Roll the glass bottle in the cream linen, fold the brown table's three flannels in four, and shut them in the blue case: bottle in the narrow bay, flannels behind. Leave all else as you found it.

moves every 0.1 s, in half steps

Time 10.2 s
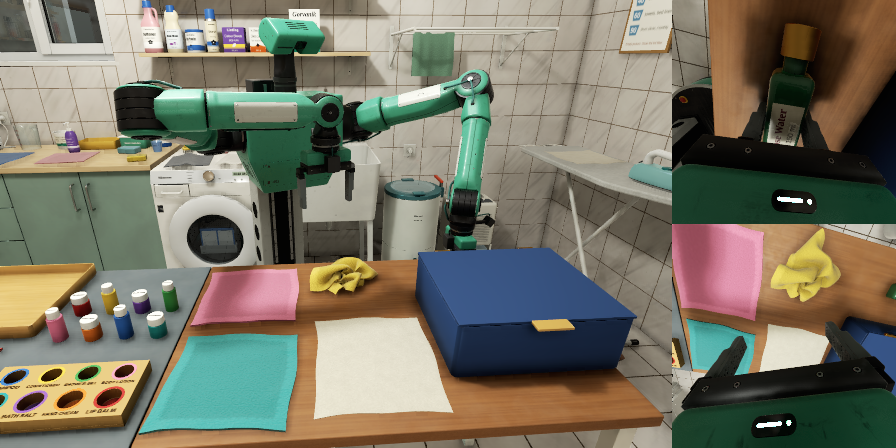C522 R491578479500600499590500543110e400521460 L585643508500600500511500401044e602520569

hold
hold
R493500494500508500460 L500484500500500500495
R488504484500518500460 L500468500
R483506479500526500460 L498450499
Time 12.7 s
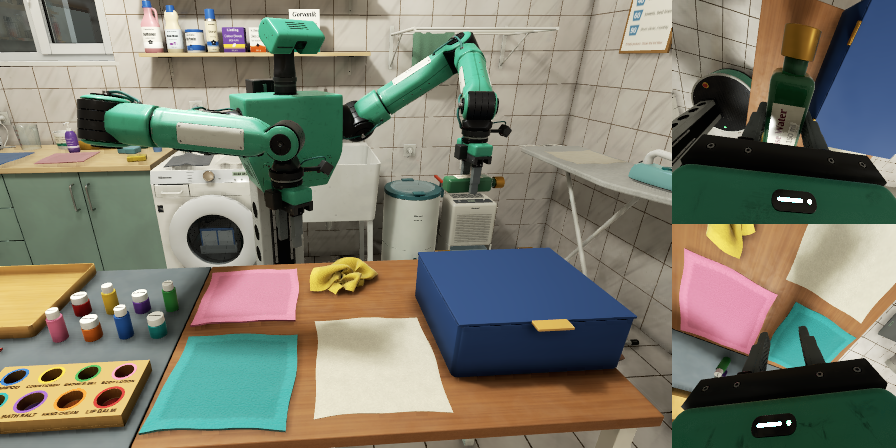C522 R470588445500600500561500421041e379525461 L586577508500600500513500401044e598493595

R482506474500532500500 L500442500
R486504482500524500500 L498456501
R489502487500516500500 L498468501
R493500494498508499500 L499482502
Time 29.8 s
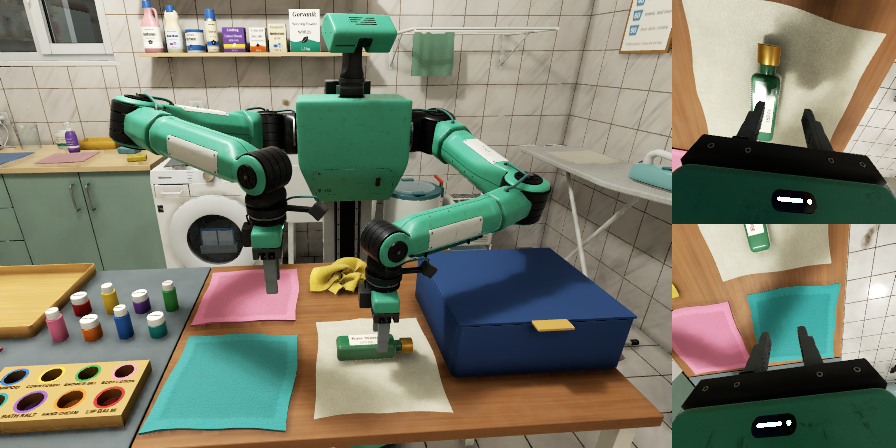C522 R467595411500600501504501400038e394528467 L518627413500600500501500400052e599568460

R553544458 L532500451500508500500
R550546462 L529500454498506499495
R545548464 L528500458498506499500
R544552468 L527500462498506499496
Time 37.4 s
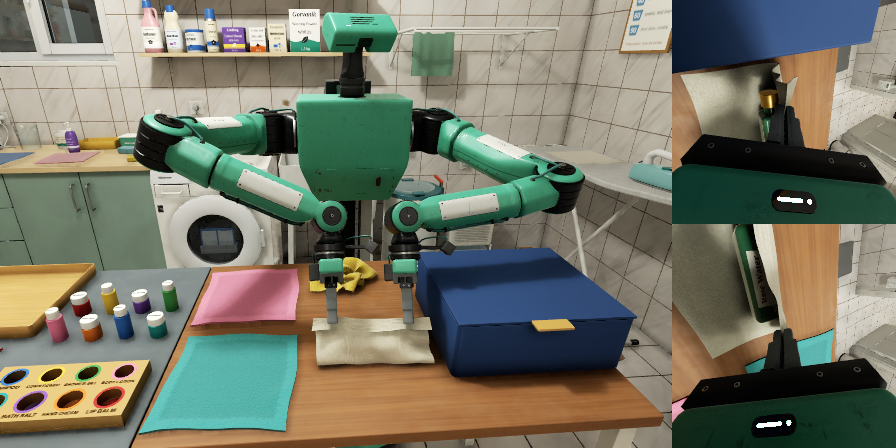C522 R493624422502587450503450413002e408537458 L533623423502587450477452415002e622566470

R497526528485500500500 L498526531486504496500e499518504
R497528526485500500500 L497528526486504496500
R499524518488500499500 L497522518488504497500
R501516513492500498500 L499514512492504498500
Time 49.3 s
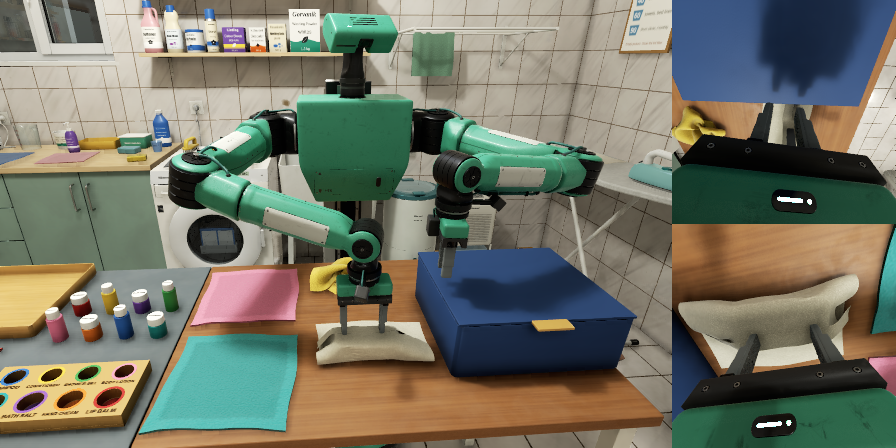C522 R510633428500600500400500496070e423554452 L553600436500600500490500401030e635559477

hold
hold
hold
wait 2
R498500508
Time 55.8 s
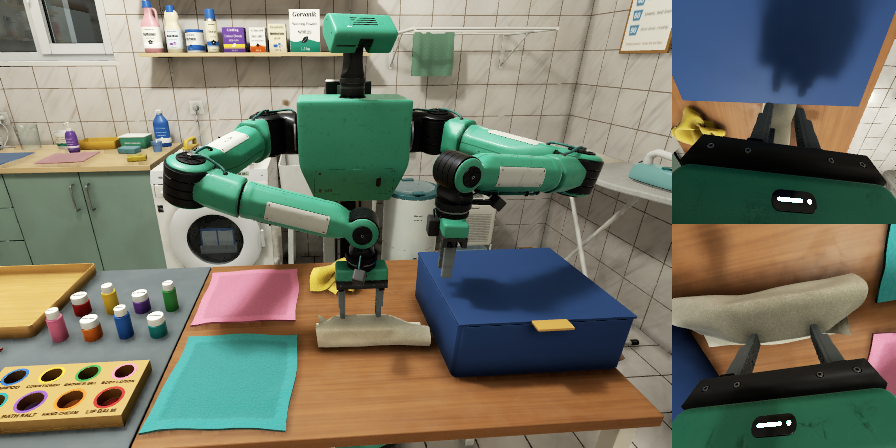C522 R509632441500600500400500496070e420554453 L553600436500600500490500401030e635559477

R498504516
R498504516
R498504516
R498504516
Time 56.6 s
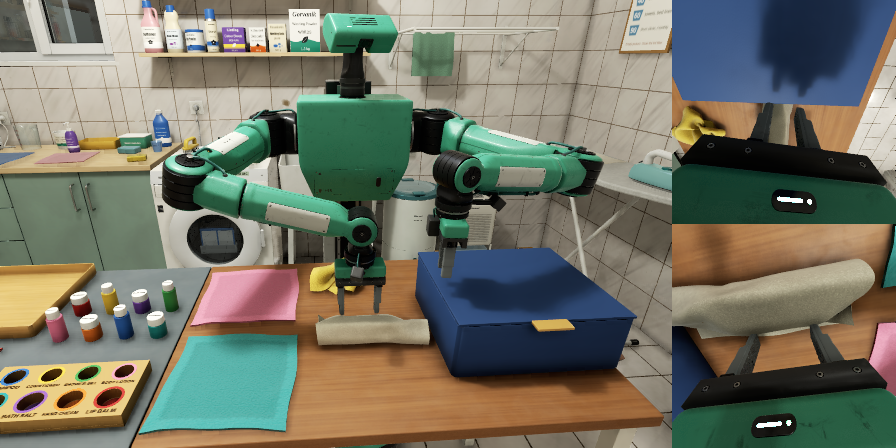C522 R509634447500600500400500496070e420556453 L553600436500600500490500401030e635559477

R499504512
R499506512
R499508512
R498508514
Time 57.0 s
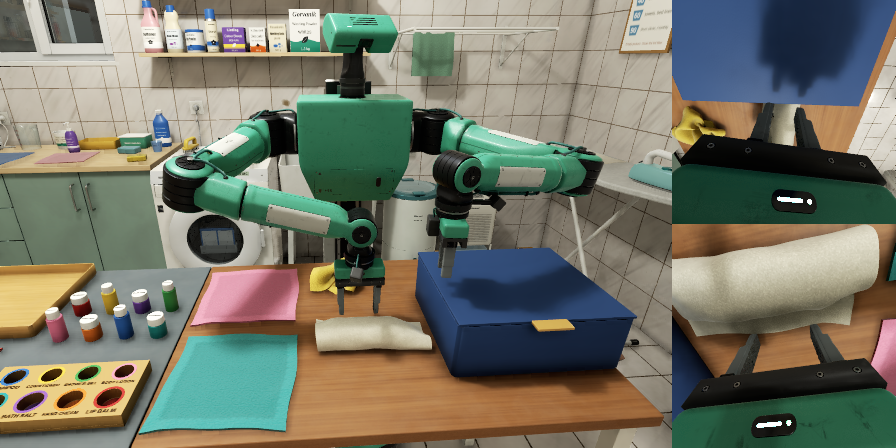C522 R509636449500600500400500496070e419557453 L553600436500600500490500401030e635559477

R498506516
R498504516
R498500516
R498500514
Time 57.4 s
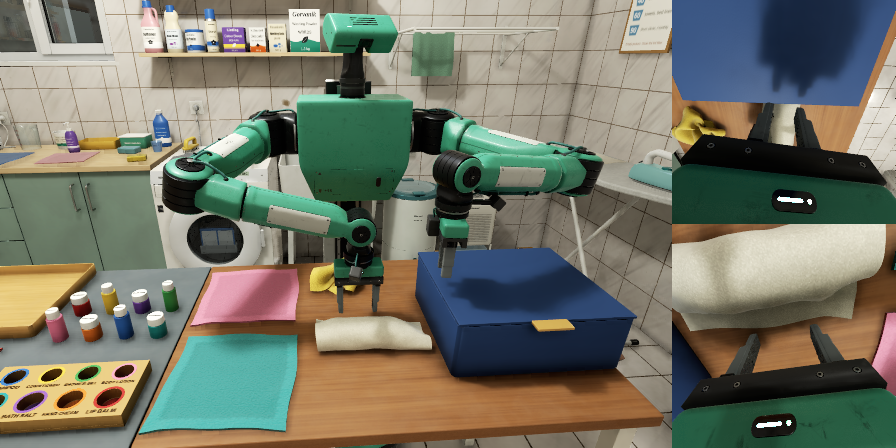C522 R508637452500600500400500496070e419558454 L553600436500600500490500401030e635559477

R499500510
hold
hold
R499484498
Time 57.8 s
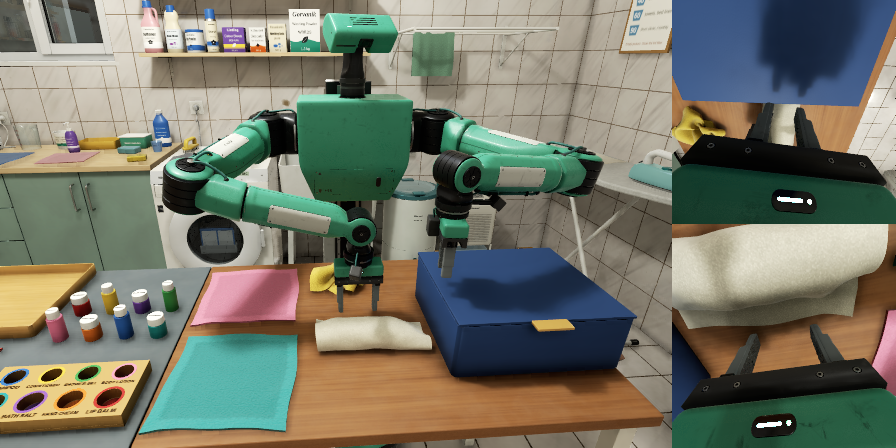C522 R509637453500600500400500496070e419558454 L553600436500600500490500401030e635559477

R500470492
R500466485
R500472477
R500478469
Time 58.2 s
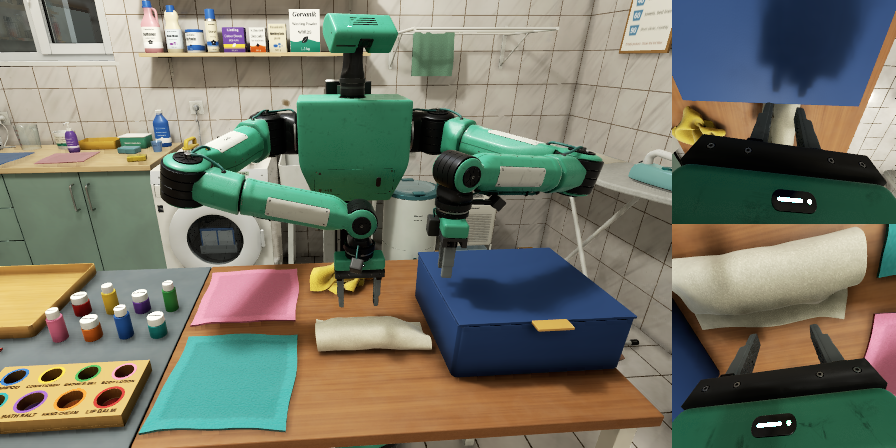C522 R509630448500600500400500496070e419554454 L553600436500600500490500401030e635559477

R502482461
R502486455
R501490451
R501492449
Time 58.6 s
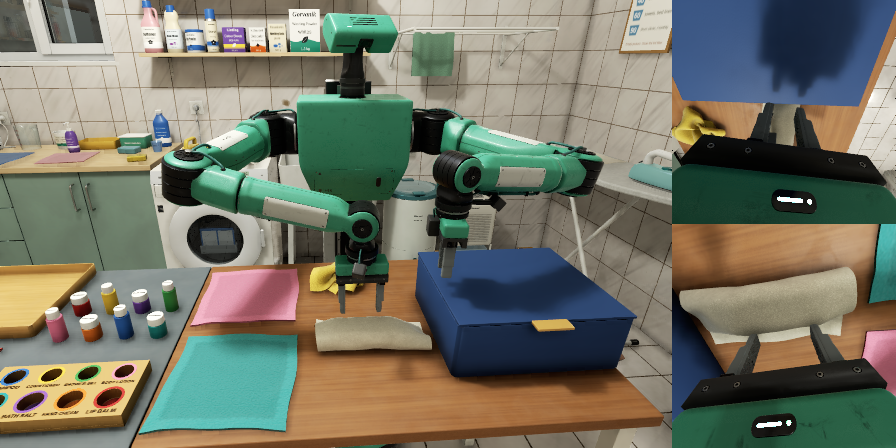C522 R509628438500600500400500496070e420553453 L553600436500600500490500401030e635559477

R502492447
R502496447
R501502451
R500510452
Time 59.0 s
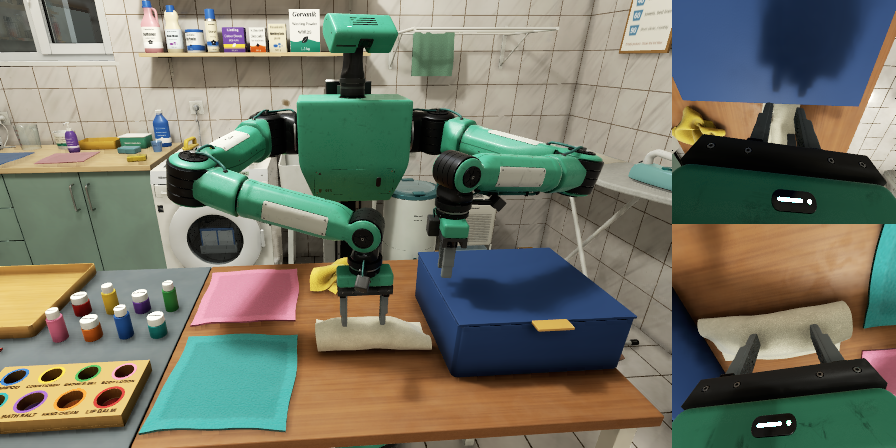C522 R510628426500600500400500496070e422554452 L553600436500600500490500401030e635559477

R501516457
R501526473e518510496
R499534489
R499530498
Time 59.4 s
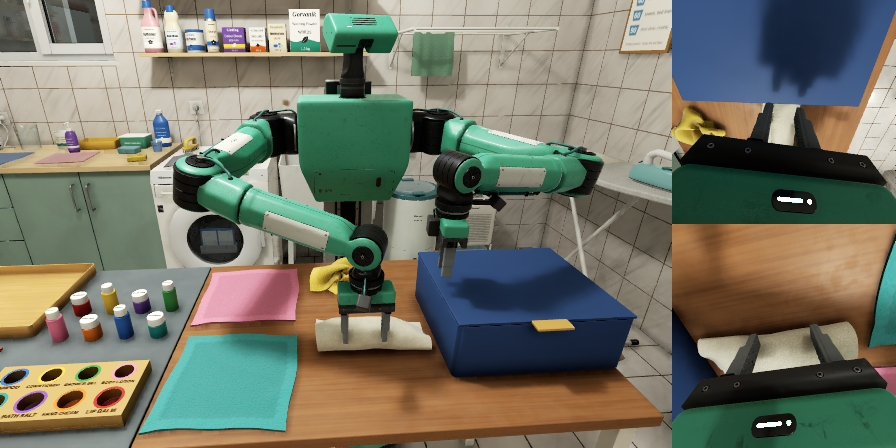C522 R510634420500600500400500496070e425556452 L553600436500600500490500401030e635559477

R499524502
R499514502
hold
hold
hold
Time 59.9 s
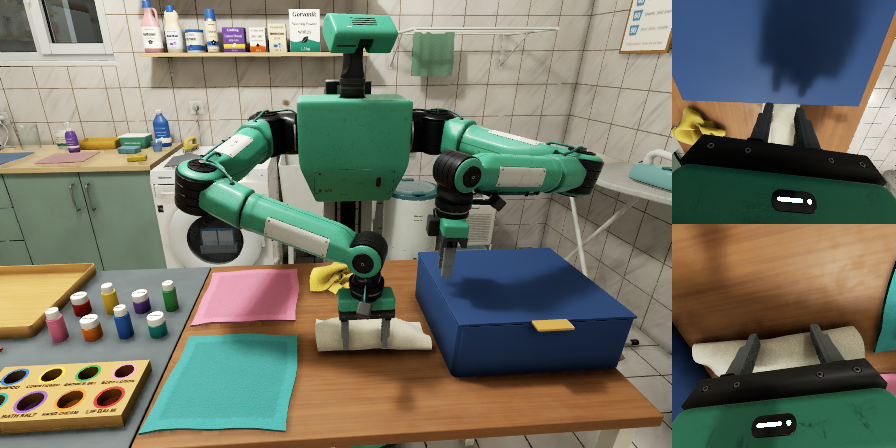C522 R510637420500600500400500496070e426558452 L553600436500600500490500401030e635559477

R497498510
R497498518
R497498520
R498496516
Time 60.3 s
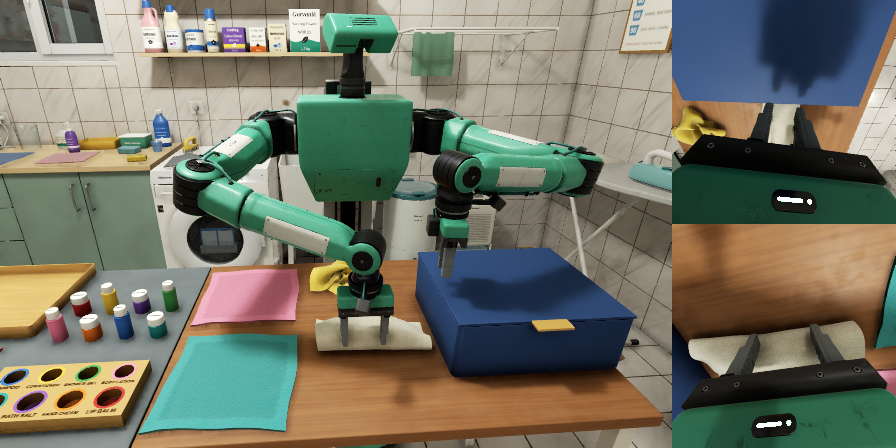C522 R510637423500600500400500496070e425558452 L553600436500600500490500401030e635559477

R498494514
R499490512
R499488510
R499486512
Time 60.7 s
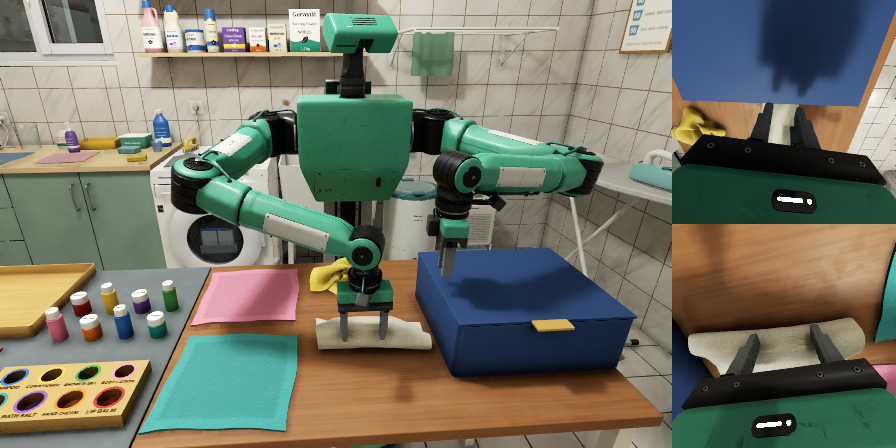C522 R510635425500600500400500496070e424557452 L553600436500600500490500401030e635559477

R496486514
R496484514
R498486516
R499488520
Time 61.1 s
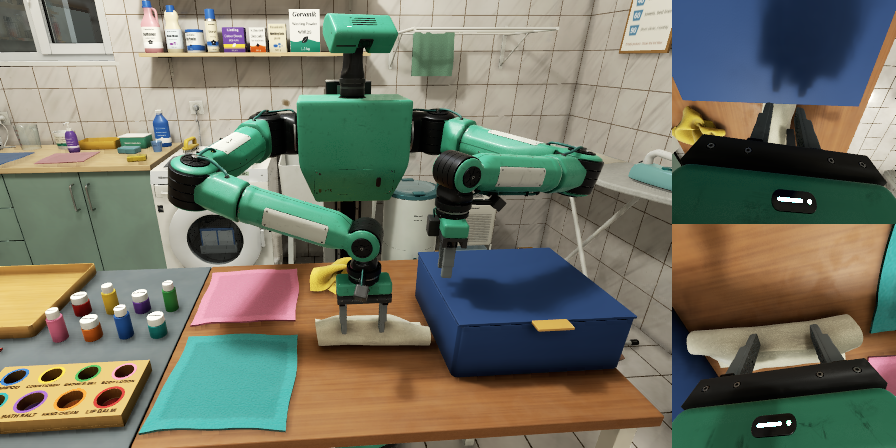C522 R509633428500600500400500496070e423555452 L553600436500600500490500401030e635559477

R498488522
R498490522
R498492522
R498494524
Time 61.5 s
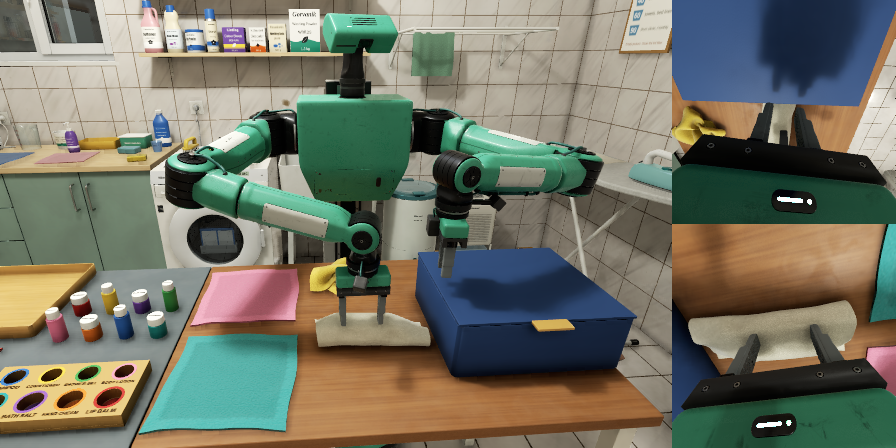C522 R509631433500600500400500496070e421554453 L553600436500600500490500401030e635559477

R499496527
R497498526
R498498516
hold
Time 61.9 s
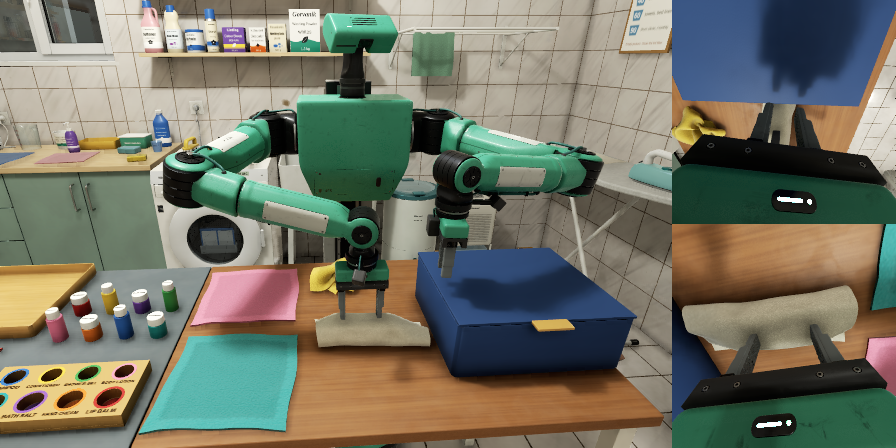C522 R509630437500600500400500496070e420554453 L553600436500600500490500401030e635559477

hold
hold
R499500502
R499502502
R499502504
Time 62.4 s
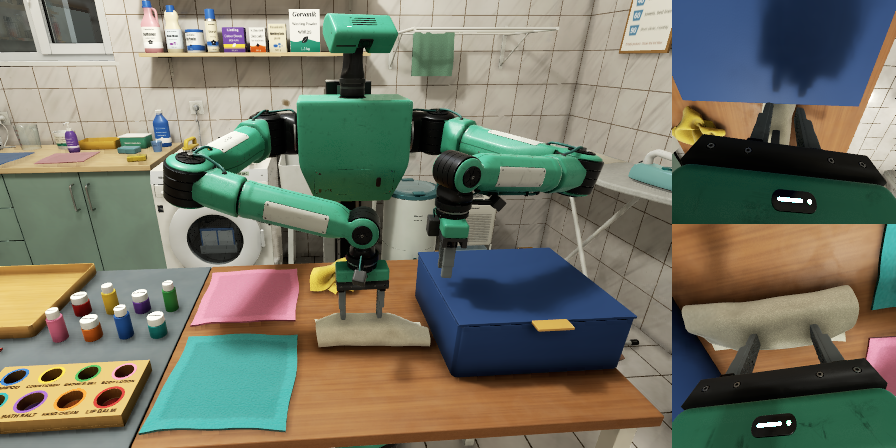C522 R509631437500600500400500496070e420554453 L553600436500600500490500401030e635559477

R499504504
R499504504
R499504502
R499504502
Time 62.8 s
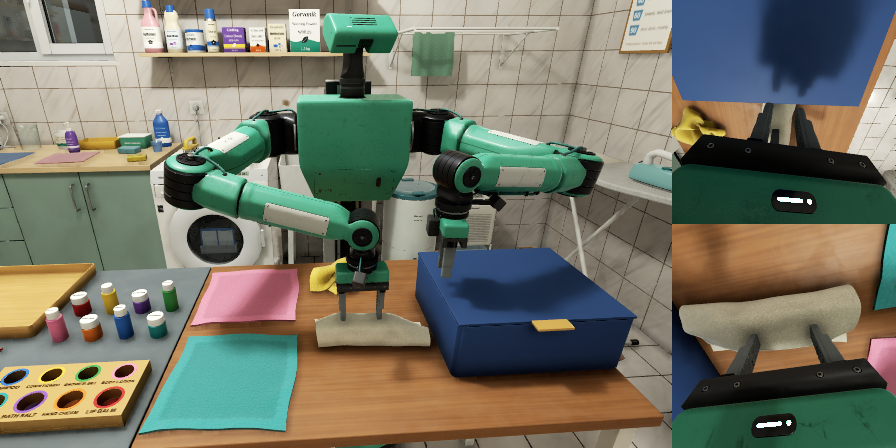C522 R509632437500600500400500496070e421555453 L553600436500600500490500401030e635559477

R497504503
R499504504
R499498502
hold
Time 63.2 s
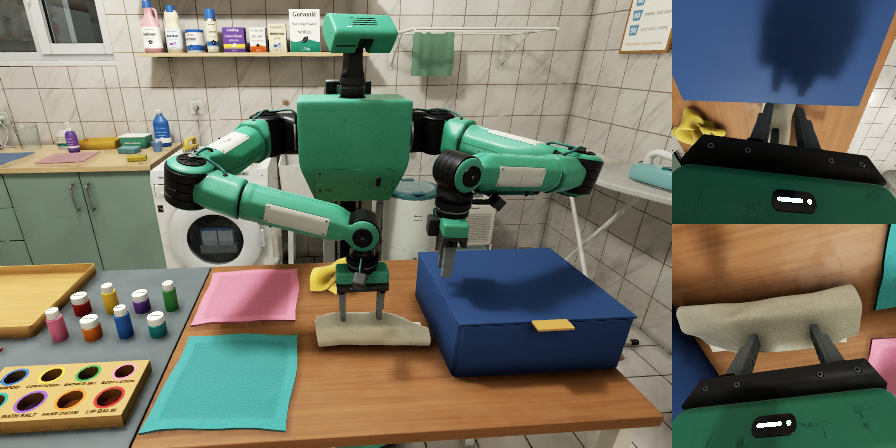C522 R509632438500600500400500496070e421555453 L553600436500600500490500401030e635559477

hold
hold
hold
hold
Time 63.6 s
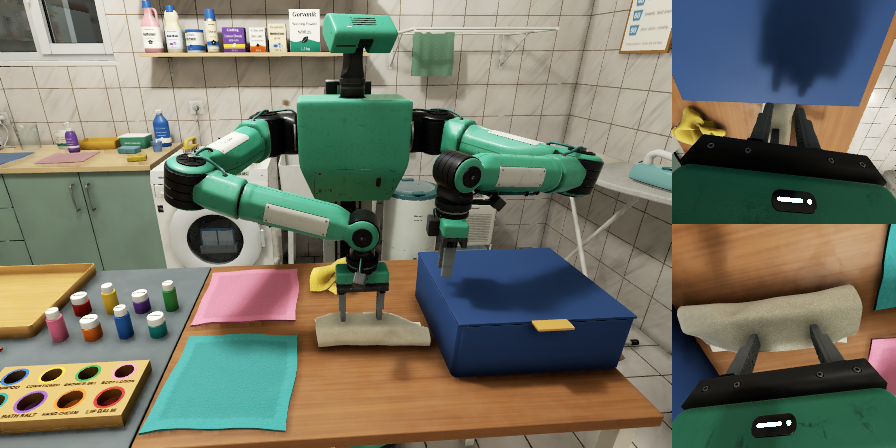C522 R509632438500600500400500496070e421555453 L553600436500600500490500401030e635559477

R491478510502502494500
R480460520501504488500
R466464526501506482500
R455480529502508478500
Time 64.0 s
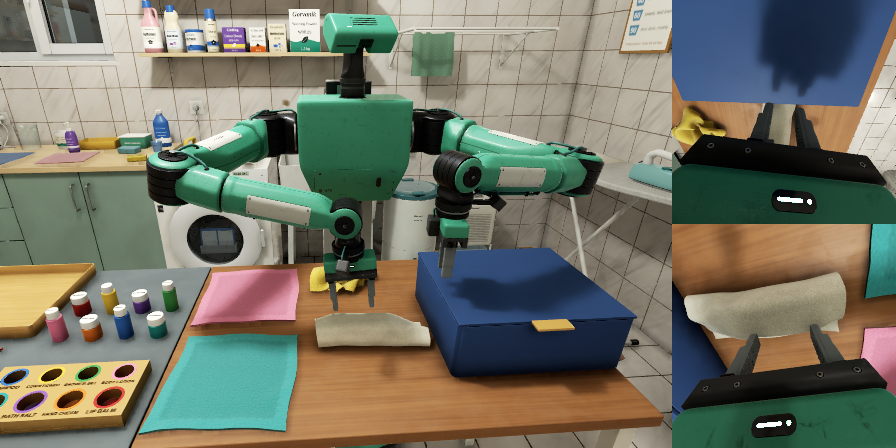C522 R504626442511599501401511499070e411554456 L553600436500600500490500401030e635559477

R440494530503508474500
R431500527505508474500
R423502525505508474500
R423504525503508474500
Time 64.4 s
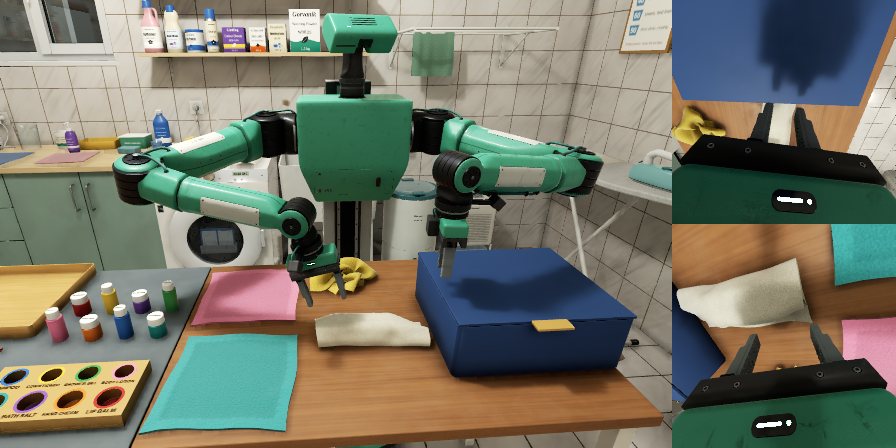C522 R488626447530595502405530506070e387558470 L553600436500600500490500401030e635559477

R428506522503506474500e407512585
R435508518505506474500e420506582
R444512516505508472500
R450516516505506472500
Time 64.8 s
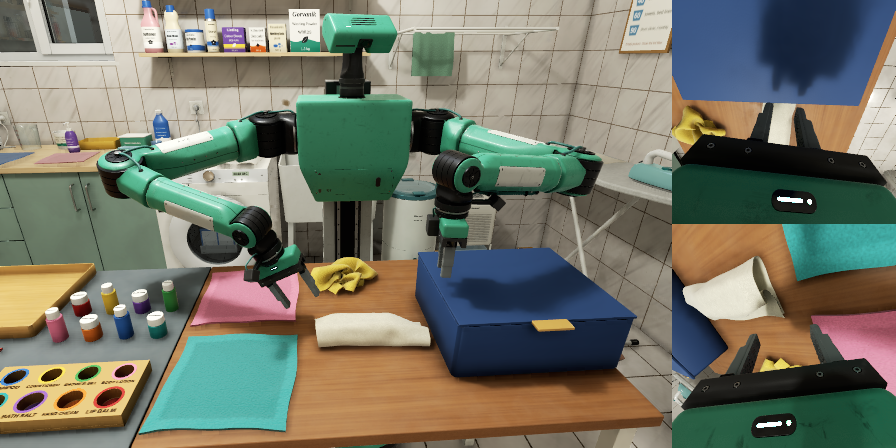C522 R474629451550587503414549512070e368561489 L553600436500600500490500401030e635559477

R453522514505506472500
R458524509503506472500
R469520506504504478500
R480514505504502485500
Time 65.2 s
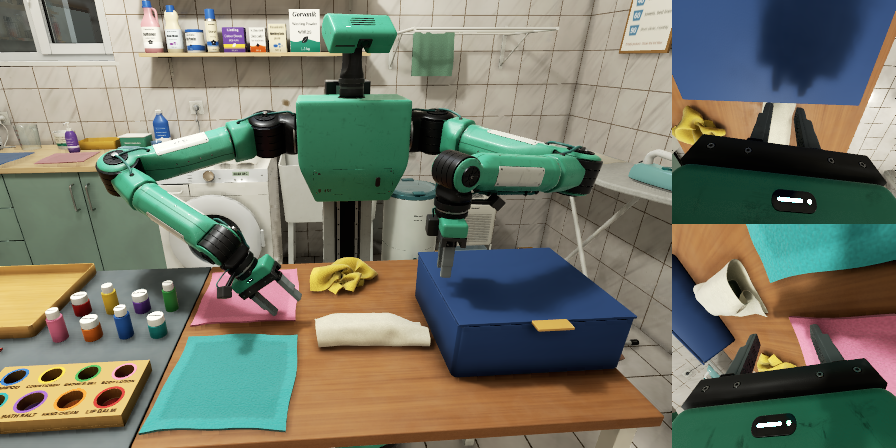C522 R466634453565576504425564517070e360564503 L552600436500600500490500401030e635559477

R493506504502502492500
R499502502
hold
hold
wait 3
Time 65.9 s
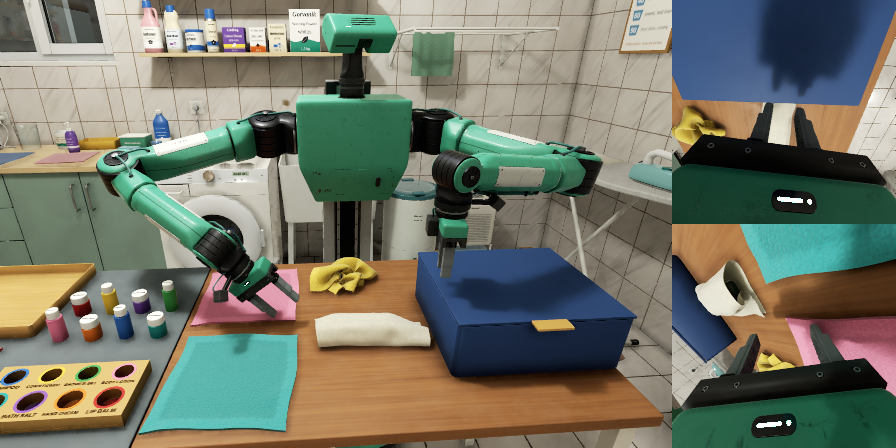C522 R465635453567575503426565518070e359565505 L552600436500600500490500401030e635559477

R503496503
hold
hold
hold
R510490501498498508500
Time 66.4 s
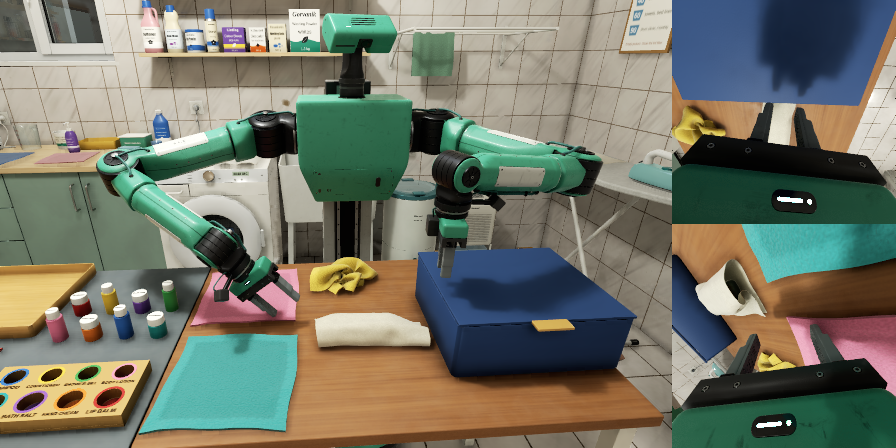C522 R466634453567575503426565518070e359565505 L552600436500600500490500401030e635559477

R521480499496498515500
R534472497496496522500
R541470494495494528500
R546474492494496529500
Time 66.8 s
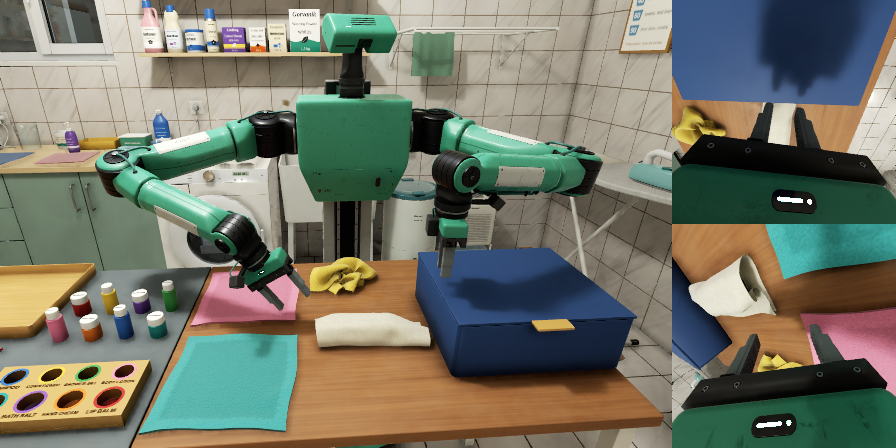C522 R472629452554584503416553513070e364562495 L552600436500600500490500401030e635559477

R550480491495496528500
R555488490497494528500e569480413
R557494486497492528500
R567498483495492528500
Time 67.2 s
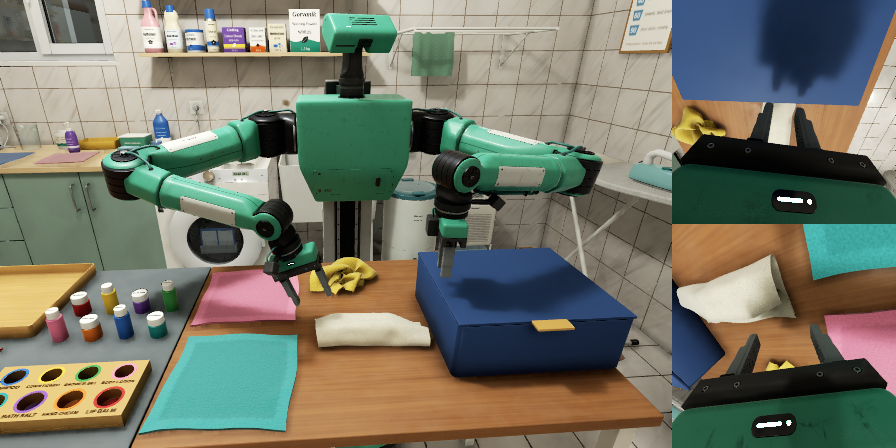C522 R484627449534594502406534508070e379558477 L552600436500600500490500401030e635558477

R574500480495492526500
R576500479498490524500
R572500478498490524500
R564502478495490526500
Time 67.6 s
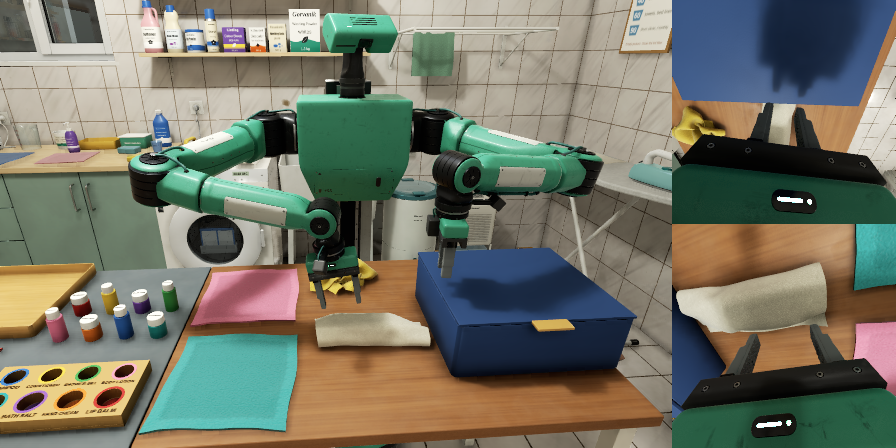C522 R500627444515599502401515501070e403556460 L553600436500600500490500401030e635559477

R554506477496490524500
R536516483497494518500
R519526491499496512500
R507518498e527504493
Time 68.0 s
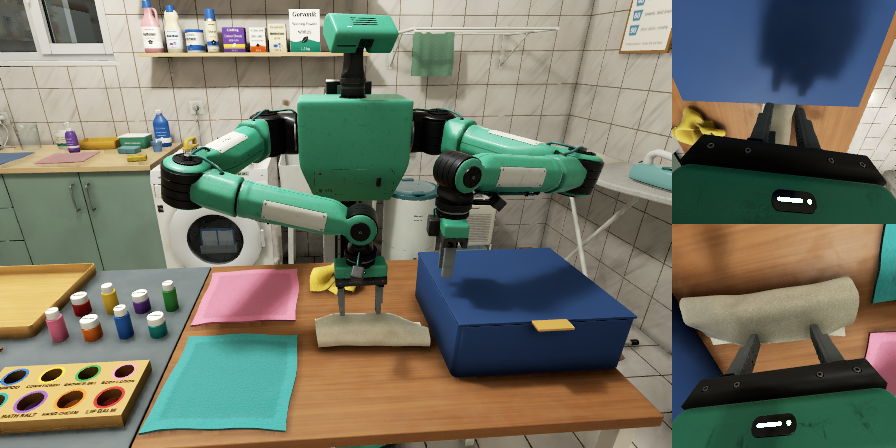C522 R509631440500600500400500495070e420556453 L553600436500600500490500401030e635559477

R500504500
hold
hold
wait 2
R498498501
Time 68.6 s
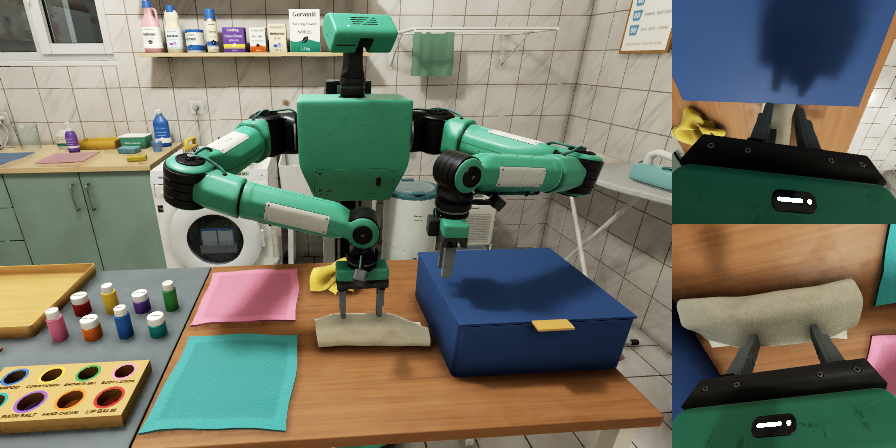C522 R509632439500600500400500495070e420555453 L553600436500600500490500401030e635558477

hold
hold
hold
R498500501
R498502501
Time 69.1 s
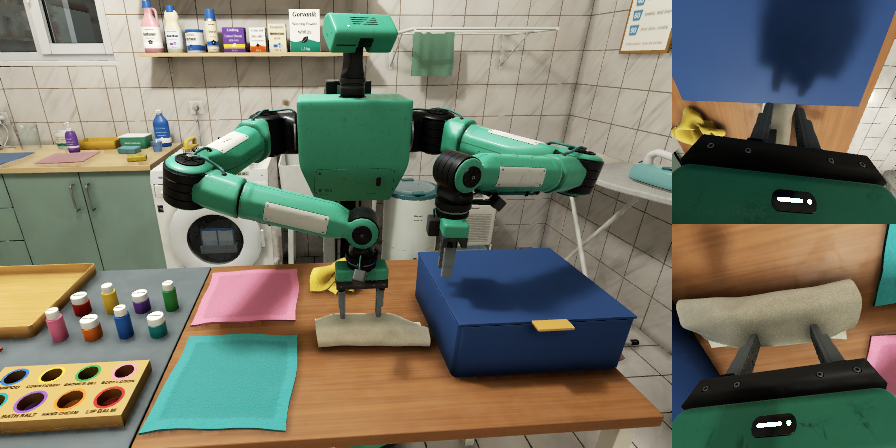C522 R509632439500600500400500495070e420555453 L553600436500600500490500401030e635558477

R499504502
R499504502
R499504502
R499498502
hold
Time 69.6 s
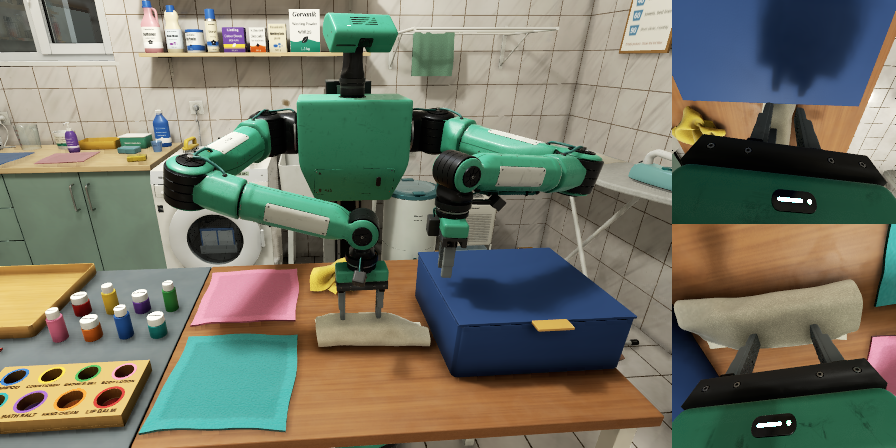C522 R509632439500600500400500495070e420556453 L553600436500600500490500401030e635558477

hold
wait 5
R498500501
R499500498
R500500494
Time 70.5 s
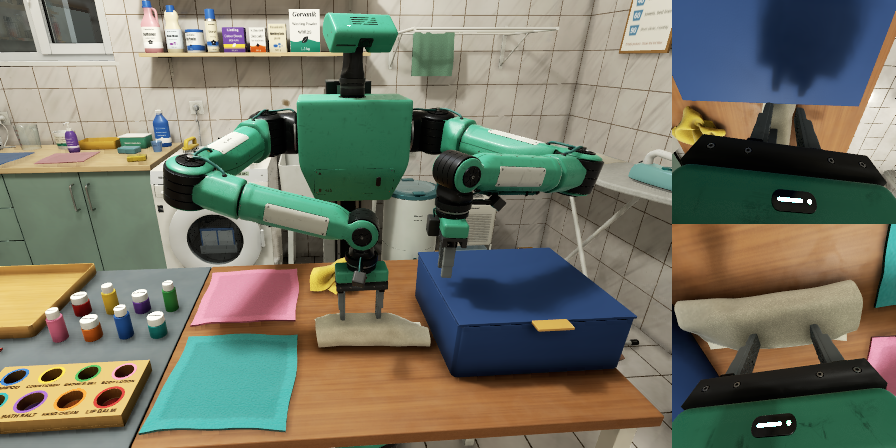C522 R509632439500600500400500495070e420556453 L553600436500600500490500401030e635558477

R499500489
R500500485
R500500485
R499500487
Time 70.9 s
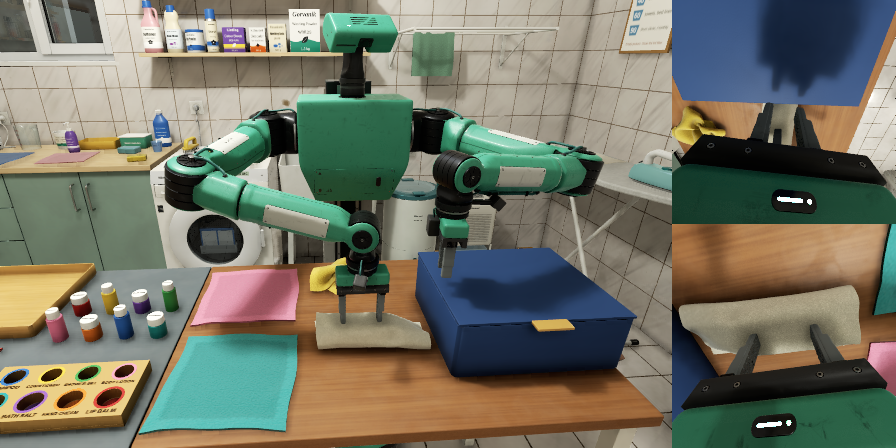C522 R509632436500600500400500495070e421556453 L553600436500600500490500401030e635558477

R500500485
R500500485
R499500487
R501502488
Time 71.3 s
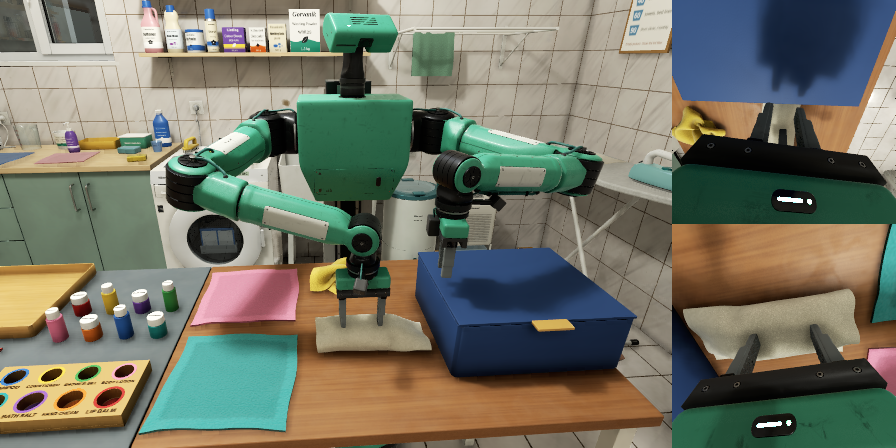C522 R509632432500600500400500495070e421556453 L553600436500600500490500401030e635558477

R500502494
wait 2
R499500502
hold
R501492504
R499482510
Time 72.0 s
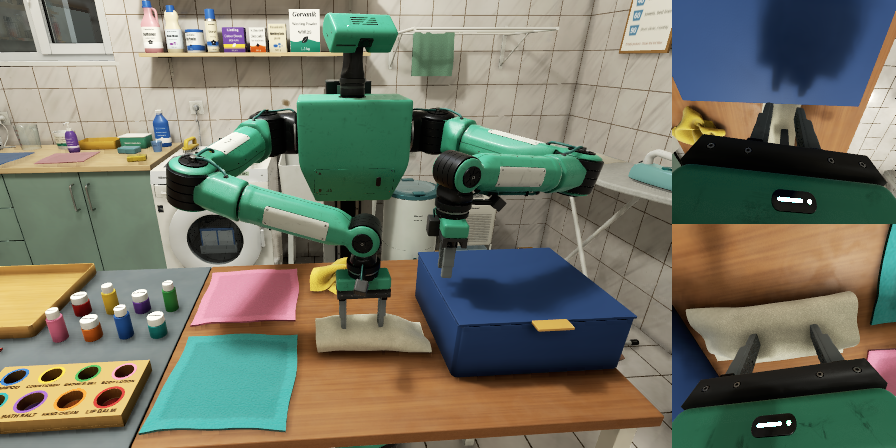C522 R509632432500600500400500495070e422556453 L553600436500600500490500401030e635558477

R499480518
R499486529
R496494536
R497498541
